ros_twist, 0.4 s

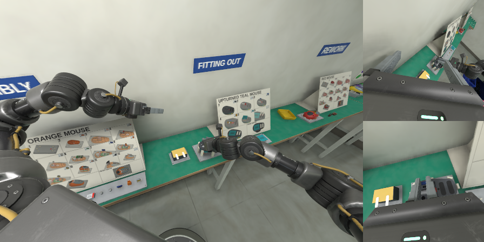R 600 53 100, 60 51 -62, 65 -76 0, 14. L 503 310 321, 77 -37 -52, -31 -93 21, 110. Base. Camera 129 29 642, 70 26 -66, 35 -94 0

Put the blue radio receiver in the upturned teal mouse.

right_twist: {linear: {x: -0.002, y: 0.000, z: -0.038}, angular: {x: -0.02, y: 0.00, z: 0.03}}
right_gripper: {position: 0.000}
left_twist: {linear: {x: 0.000, y: 0.000, z: 0.000}, angular: {x: 0.00, y: 0.00, z: 0.00}}
left_gripper: {position: 0.110}
cmd_vel: {linear: {x: 0.000, y: 0.000}, angular: {z: 0.000}}
